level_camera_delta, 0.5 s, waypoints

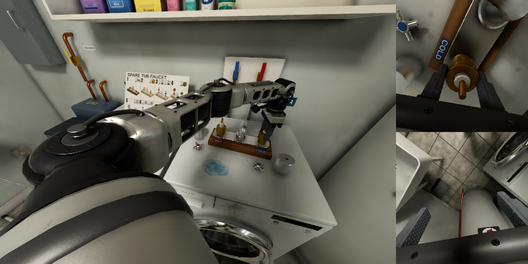R 439 55 -155, 0 100 0, -58 0 82, 110. L 306 376 474, 0 100 0, 10 0 100, 47. Base. Head 55 38. Camera 475, 0 61 79, 100 0 0

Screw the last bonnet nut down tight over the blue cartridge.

R500500500 L500513500500500500490 B500500500
